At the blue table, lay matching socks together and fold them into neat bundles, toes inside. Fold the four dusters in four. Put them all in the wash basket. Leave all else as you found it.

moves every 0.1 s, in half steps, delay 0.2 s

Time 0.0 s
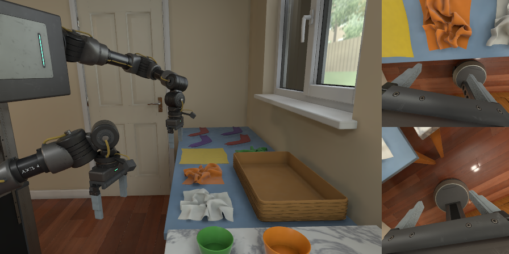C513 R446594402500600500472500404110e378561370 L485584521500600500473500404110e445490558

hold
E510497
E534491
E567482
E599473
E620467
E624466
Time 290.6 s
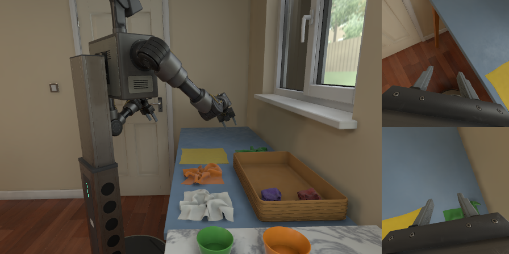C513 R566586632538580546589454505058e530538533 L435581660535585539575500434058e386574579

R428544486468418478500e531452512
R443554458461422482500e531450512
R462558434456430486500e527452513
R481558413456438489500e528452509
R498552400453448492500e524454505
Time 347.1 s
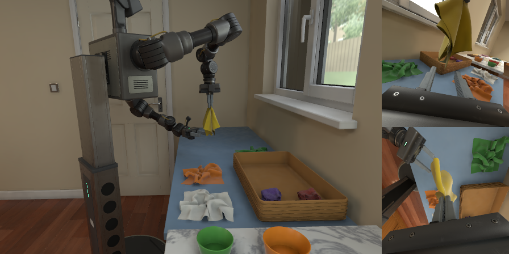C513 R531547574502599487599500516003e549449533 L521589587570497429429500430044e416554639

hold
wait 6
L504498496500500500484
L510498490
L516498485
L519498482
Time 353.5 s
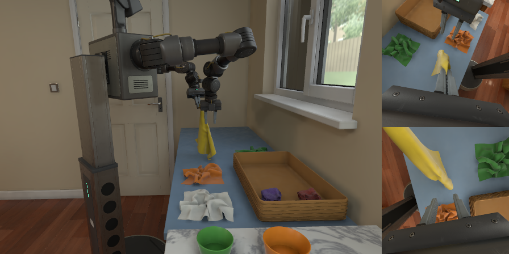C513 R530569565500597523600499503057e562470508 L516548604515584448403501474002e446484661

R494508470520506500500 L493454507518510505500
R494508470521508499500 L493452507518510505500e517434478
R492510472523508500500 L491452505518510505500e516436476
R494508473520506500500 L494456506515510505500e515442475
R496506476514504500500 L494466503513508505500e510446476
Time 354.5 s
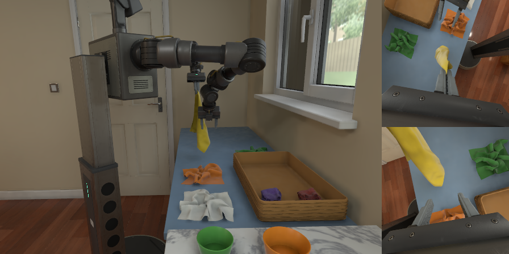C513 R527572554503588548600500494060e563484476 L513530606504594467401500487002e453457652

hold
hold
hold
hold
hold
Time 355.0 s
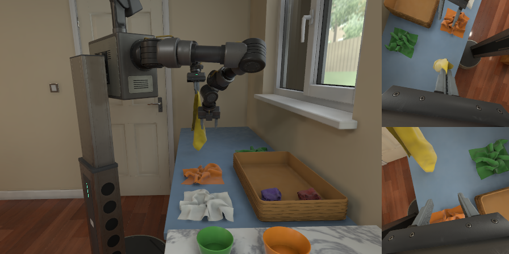C513 R527572554503588548600500494060e563484476 L513530606504594467401500487002e453457651

hold
hold
hold
hold
hold
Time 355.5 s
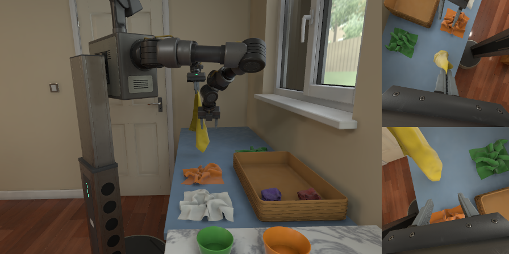C513 R527572554503588547600500494060e563484476 L513530606504594467401500487002e453457652

hold
hold
hold
hold
hold
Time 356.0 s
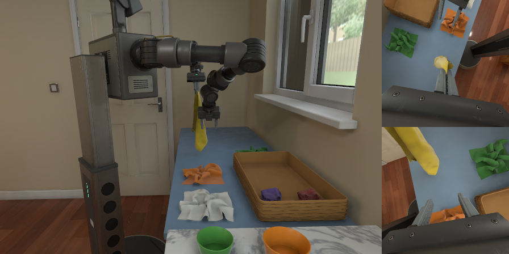C513 R527572554503588547600500494060e563484476 L513530606504594467401500487002e453457652

hold
hold
hold
hold
hold
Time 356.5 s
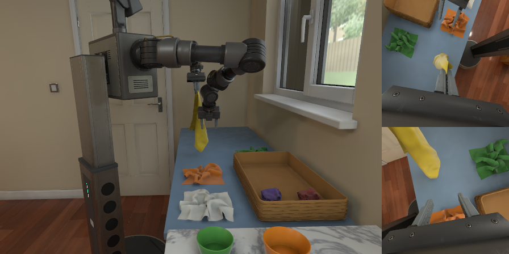C513 R527572554503588547600500494060e563484476 L513530606504594467401500487002e453457652

hold
hold
hold
hold
hold
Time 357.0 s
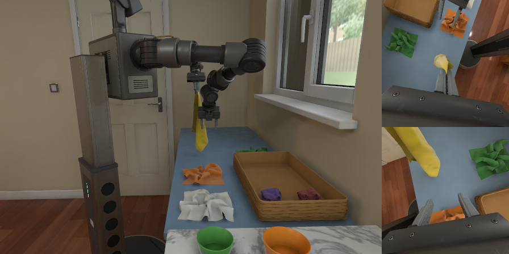C513 R527572554503588547600500494060e563484476 L513530606504594467401500487002e453457652

hold
hold
hold
hold
hold
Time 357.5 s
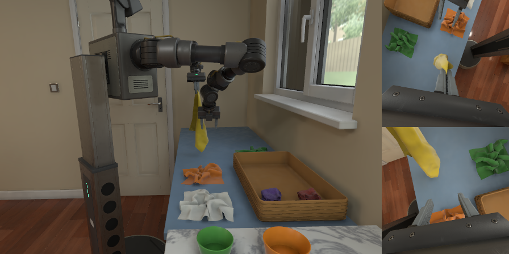C513 R527572554503588547600500494060e563484476 L513530606504594467401500487002e453457652

hold
hold
hold
hold
hold
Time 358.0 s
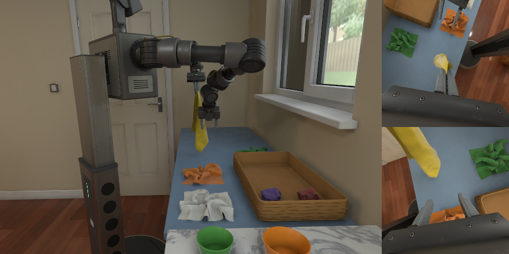C513 R527572554503588547600500494060e563484476 L513530606504594467401500487002e453457652

hold
hold
hold
hold
hold
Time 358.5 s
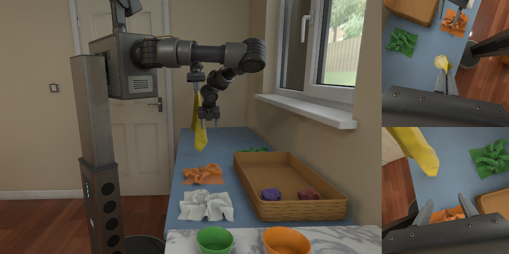C513 R527572554503588547600500494060e563484476 L513530606504594467401500487002e453457652

hold
hold
hold
hold
hold
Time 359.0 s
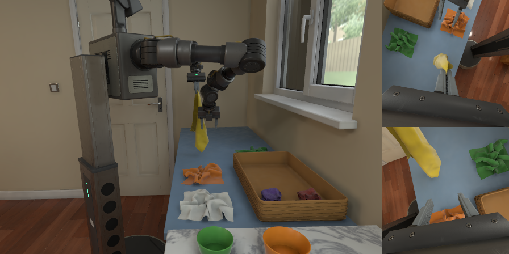C513 R527572554503588547600500494060e563484476 L513530606504594467401500487002e453457652

hold
hold
hold
hold
hold
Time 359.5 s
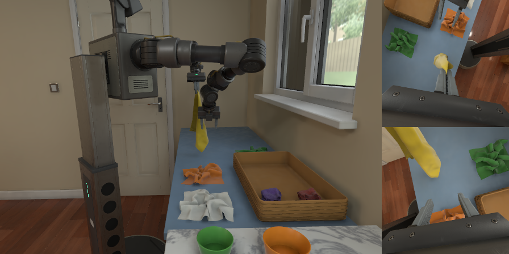C513 R527572554503588547600500494060e563484476 L513530606504594467401500487002e453457652

hold
hold
hold
hold
hold
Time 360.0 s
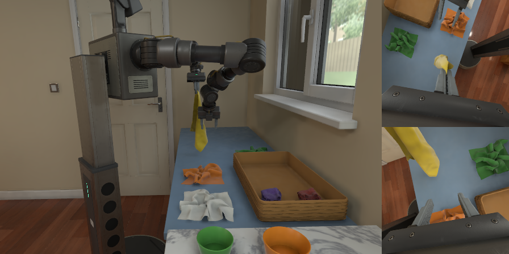C513 R527572554503588547600500494060e563484476 L513530606504594467401500487002e453457652

hold
hold
hold
hold
hold
hold
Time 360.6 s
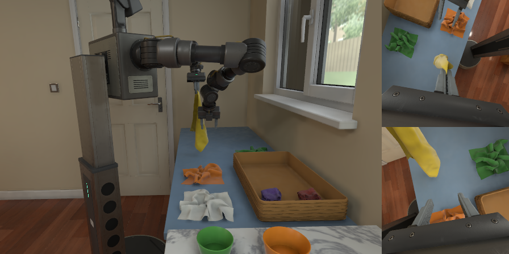C513 R527572554503588547600500494060e563484476 L513530606504594467401500487002e453457652

hold
hold
R498502504504500499470 L503500500500498500500
R497504508510500499500 L507500502500496500500
R497508511514502500500 L514500503500494500500
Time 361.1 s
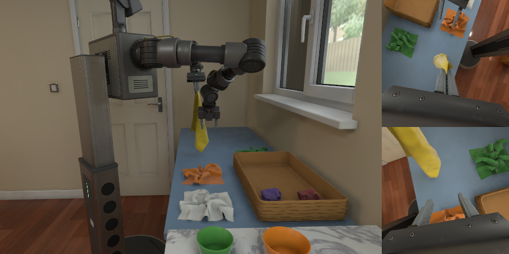C513 R527572554503588548600500494060e563485475 L513530606504594467401500487002e453457651

R497508514518502499500 L517500503500492500500
R495510515521502499500 L520500503500490500500
R494510517523502498500 L521498505500488500500
R495510518524502496500 L521498505500488500500
R497510520526504498500 L521500505500488500500
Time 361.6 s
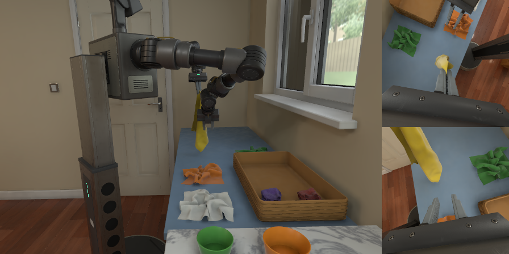C513 R526574557504580560600500492030e559495466 L518531607506594467402500480002e454458650

R497510520526504498500 L522502506500488497500
R497510520526502498500 L524500505500488497500
R498508524526502498500 L521500505500488500500
R498508527526504498500 L521500505500490500500
R501510530524506496500 L522500506500488500500
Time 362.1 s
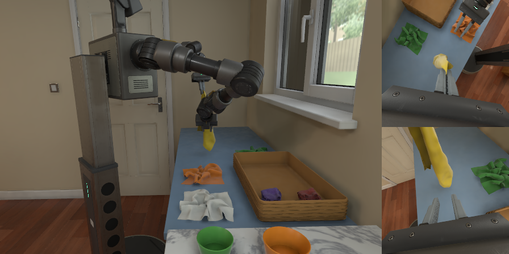C513 R525577563508564577599500490030e554509459 L524530609511594468405500468002e457459647

R501510535523506495500 L522500506500488500500
R501510541523506495500 L522500506500488500500
R503510544524508496500 L524500505500488500500
R505512545523508498500e482554534 L524500505500486500500
R505510545521508496500e482552539 L524500505500486500500
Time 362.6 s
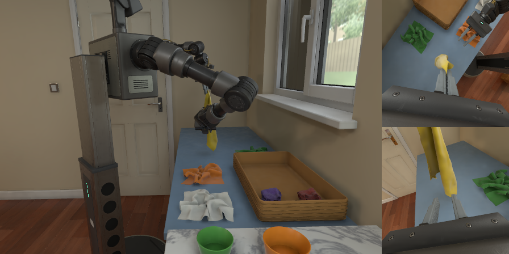C513 R526580572513549586599499485030e549523463 L530531610514594469409500460002e460460644

R505510548523508495500 L522500506500488500500
R503510547523506495500 L522500506500488500500
R503510541518506496500 L521500505501488499500
R504508533517506498500 L517498503501490499500
R504504524513504499500 L513498502500494500500
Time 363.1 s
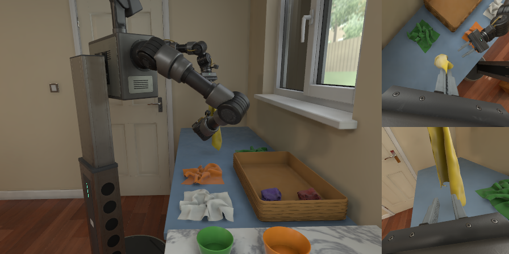C513 R527583585521529593598500478030e543536472 L536531611517594471414500448002e463460639

R501504516507502499500 L507500502500496500500
R500500508504502499500 L504500502
L501500501500498500500
hold
R500500500
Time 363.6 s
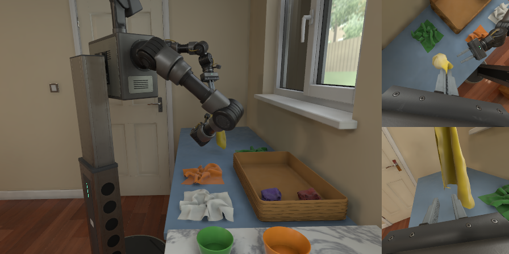C513 R528584588523522595597500476030e541540475 L538531612518594472416500446002e464461638

hold
hold
hold
hold
hold
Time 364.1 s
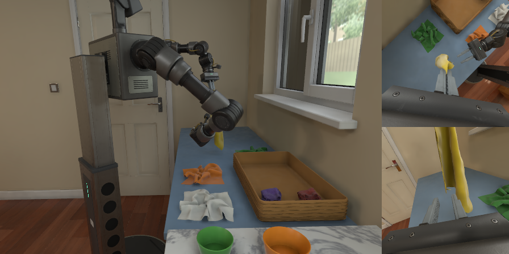C513 R528584588523522595597500476030e541540475 L538531612518594472416500445002e464461638

hold
hold
hold
hold
hold
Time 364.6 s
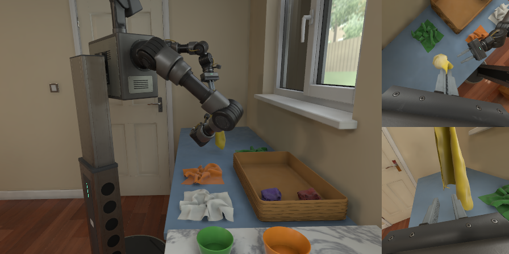C513 R528584588523522595597500476030e541540475 L538531612518594472416500445002e464461638

hold
hold
hold
hold
hold
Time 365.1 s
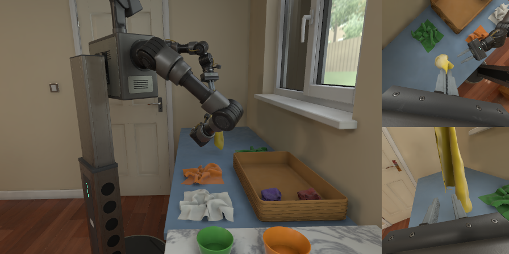C513 R528584588523522595597500476030e541540475 L538531612518594472416500445002e464461638

hold
hold
hold
hold
hold
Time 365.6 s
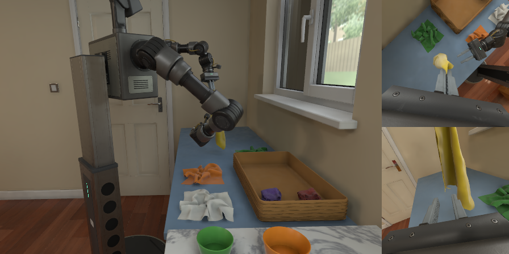C513 R528584588523522595597500476030e541540475 L538531612518594472416500445002e464461638

hold
hold
hold
hold
hold
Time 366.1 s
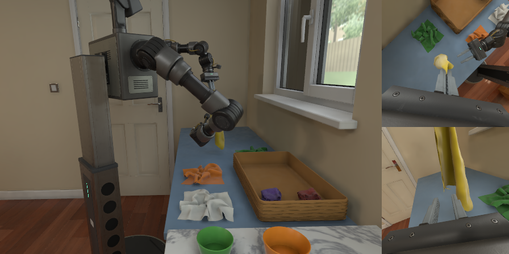C513 R528584588523522595597500476030e541540475 L538531612518594472416500445002e464461638

hold
hold
hold
hold
hold
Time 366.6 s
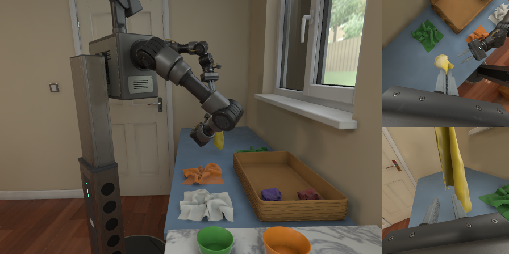C513 R528584588523522595597500476030e541540475 L538531612518594472416500445002e464461638

hold
hold
hold
hold
hold
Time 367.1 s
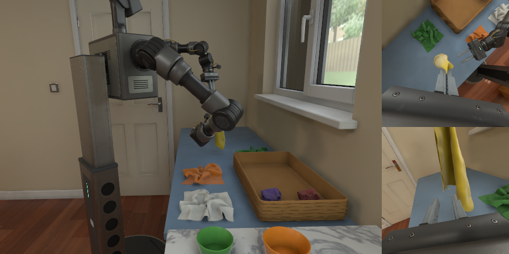C513 R528584588523522595597500476030e541540475 L538531612518594472416500445002e464461638

hold
hold
hold
hold
hold
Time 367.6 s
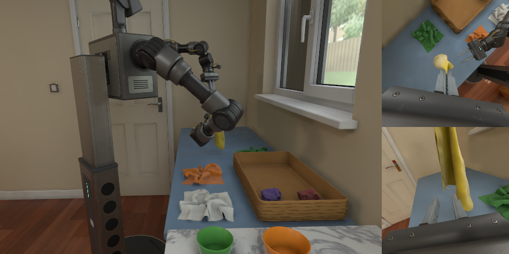C513 R528584588523522595597500476030e541540475 L538531612518594472416500445002e464461638

hold
hold
hold
hold
hold
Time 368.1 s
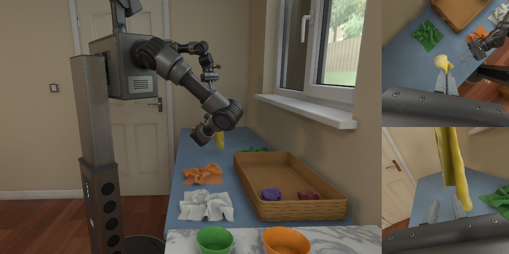C513 R528584588523522595597500476030e541540475 L538531612518594472416500445002e464461638

hold
R503500509500500500488
R504502518
R505504528
R505506534
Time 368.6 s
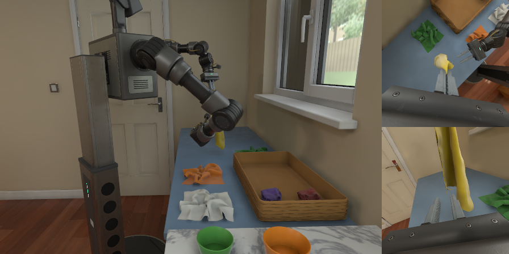C513 R528584590523522595597500476018e541540477 L538531612518594472416500445002e464461638

R506504536
R506504536
R506506536e502500534
R505504534
R504504527
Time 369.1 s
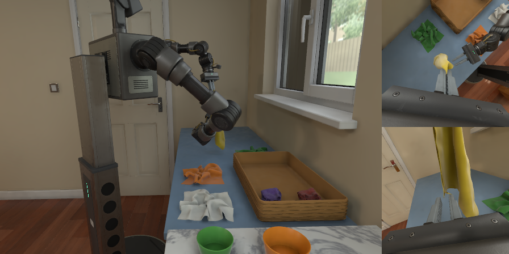C513 R530585599523522595597500476018e540542485 L538531612518594472416500445002e464461638

R504504518
hold
R501500501
R500498500
hold
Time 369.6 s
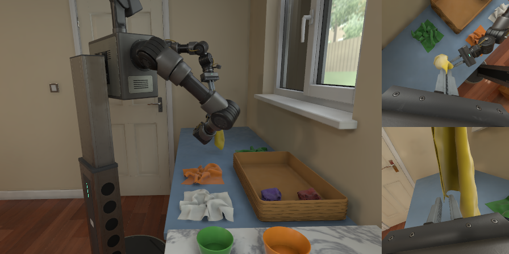C513 R531586604523522595597500476018e540542488 L538531612518594472416500445002e464461638

hold
hold
hold
hold
hold
hold
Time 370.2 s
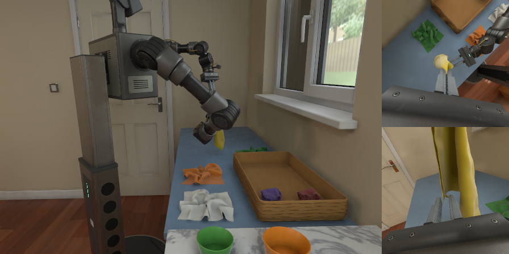C513 R531586604523522595597500476018e540542488 L538531612518594472416500445002e464461638

R496500501
R494502503
R490502504
R489502505
R490500504
R493500501
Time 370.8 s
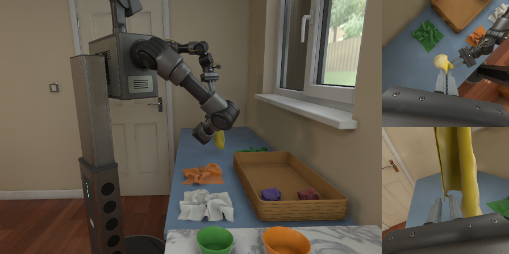C513 R529586604523522595597500476018e539543489 L538531612518594472416500445002e464461638

R496500501
hold
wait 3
R500500503500500500482
R498502504
hold
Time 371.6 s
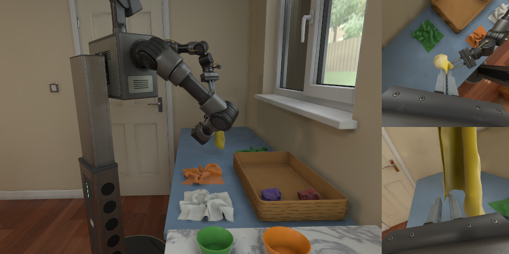C513 R528586605523522595597500476018e539544490 L538531612518594472416500445002e464461638

R499500501
hold
hold
R500500500
hold
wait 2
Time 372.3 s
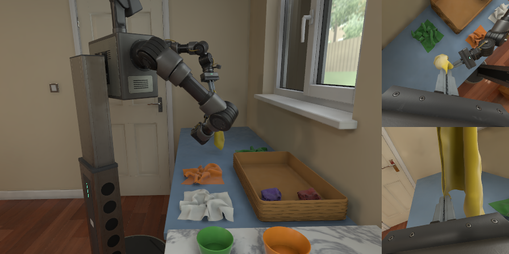C513 R528587605523522595597500476001e539544490 L538531612518594472416500445002e464461638

R494494494494498500500 L491502505
R489488488492494500500 L481504512501502501500
R483480483487490501500 L471506522504502502500
R478478480483488502500 L464506526506504503500
R475474474480486502500e540448484 L460508530506504503500
R472472474479484501500 L457510533504504504500
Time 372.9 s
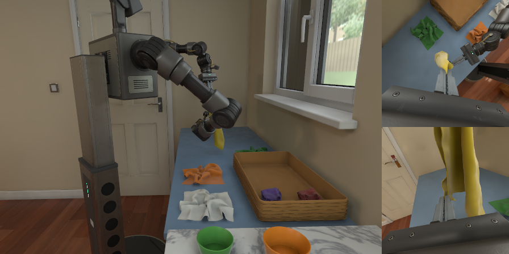C513 R525583602518531594598499482001e543538487 L533532616517595474415500447002e460461643

R472470471479482501500 L454510533504504504500
R472470471477482502500 L453510534507504504500e471494533
R472472471477484502500 L454510533507504504500e468484530
R471470472477484502500 L455510532506504503500e470478526
R469472474477484502500 L454512530506504503500e470484526
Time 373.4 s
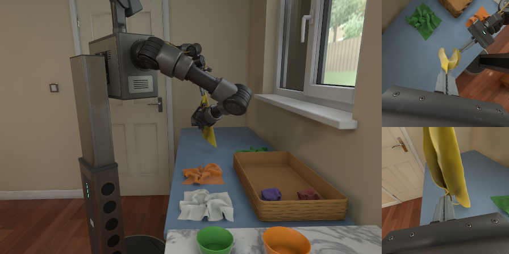C513 R517575594503550587600498497001e553523484 L520535625512597479413500450002e453459652

R469472477477484502500 L451510530506504503500
R468472481479484501500 L448512530506502503500
R466472485479484498500 L444512528504502504500
R465474489480486497500 L439514523504504504500
R465476495483488497500 L436516520506504503500
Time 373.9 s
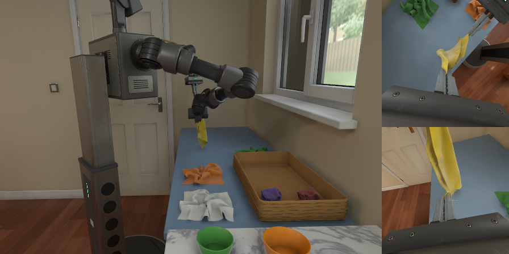C513 R510568589493564577599499510001e560507490 L509538632510598483412500453002e444457660

R463476496483488497500 L430516517506502503500
R463474499483488497500e505422584 L430516517506502503500
R462474501482488495500e498418593 L430514517506504503500
R462474501482488495500e490422590 L433514517504504504500
R462476501483488497500e485426583 L433514517504502504500
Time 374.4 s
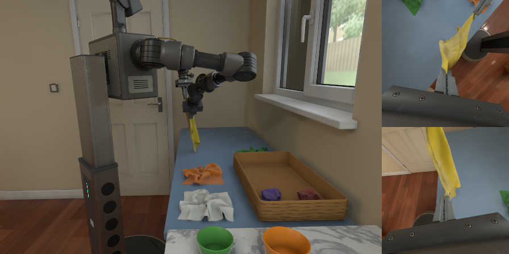C513 R501562588488574566598498521001e562490508 L491542637507599488411501455002e432459669

R463476499483488497500 L433516514503502503500
R465476498483488497500 L433516514504504502500
R463474499485488495500 L433514517506504503500e453494520
R463474499485488495500 L433514517506504503500e457482513
R463474499485488495500 L436514514506502503500e459482512
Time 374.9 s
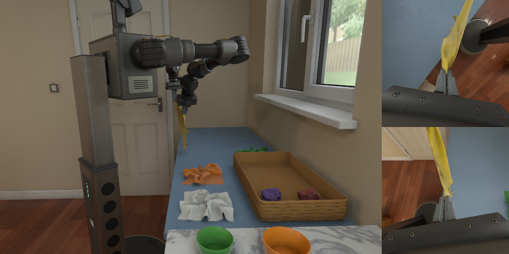C513 R492555588484583553595499531001e556471528 L474546641504600491409500458002e420460675

R468478498485490495500 L442514511503502503500e463494511
R473482498486490497500 L449512510503502503500
R483486500490494498500 L464508509
R489490500494496500500 L479504507501502501500
L490502501
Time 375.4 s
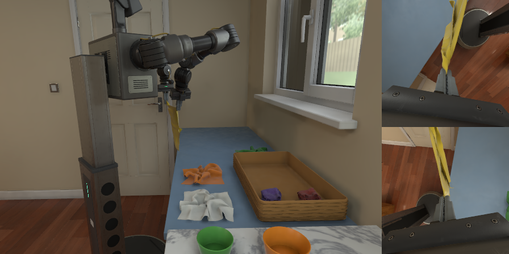C513 R484550588483590541592500539001e547458540 L460549644503600494409500460002e410458678

L497500500501500501500
hold
hold
hold
hold
